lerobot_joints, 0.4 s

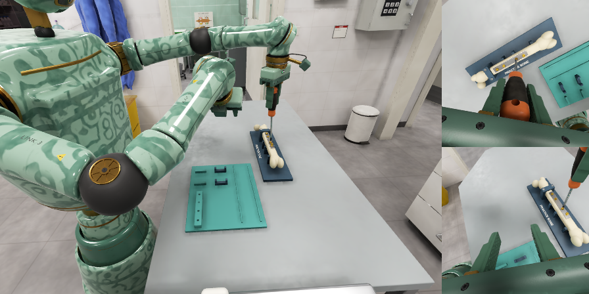R joints 82 12 -66 92 -116 79 -39, 477 119 1070, 1 71 -71, 100 -1 1, 50. L joints 106 24 -92 54 135 -119 39, 622 226 1064, -1 2 -100, -53 -85 -1, 33. Torso joints 321. Base. Camera 572 -495 1345, -15 82 -54, 99 16 -3
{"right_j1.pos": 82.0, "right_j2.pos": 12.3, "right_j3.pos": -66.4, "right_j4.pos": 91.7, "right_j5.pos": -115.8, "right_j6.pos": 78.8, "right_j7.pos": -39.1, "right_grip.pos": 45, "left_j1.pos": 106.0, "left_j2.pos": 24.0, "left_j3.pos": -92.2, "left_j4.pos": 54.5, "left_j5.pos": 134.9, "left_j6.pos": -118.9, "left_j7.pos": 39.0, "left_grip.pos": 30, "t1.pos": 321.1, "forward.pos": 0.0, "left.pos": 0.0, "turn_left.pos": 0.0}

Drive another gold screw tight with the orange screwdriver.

{"right_j1.pos": 81.7, "right_j2.pos": 12.3, "right_j3.pos": -66.5, "right_j4.pos": 91.5, "right_j5.pos": -115.8, "right_j6.pos": 78.6, "right_j7.pos": -39.4, "right_grip.pos": 45, "left_j1.pos": 110.9, "left_j2.pos": 23.0, "left_j3.pos": -104.4, "left_j4.pos": 54.0, "left_j5.pos": 141.4, "left_j6.pos": -110.2, "left_j7.pos": 88.6, "left_grip.pos": 0, "t1.pos": 323.3, "forward.pos": 0.0, "left.pos": -0.1, "turn_left.pos": 0.0}
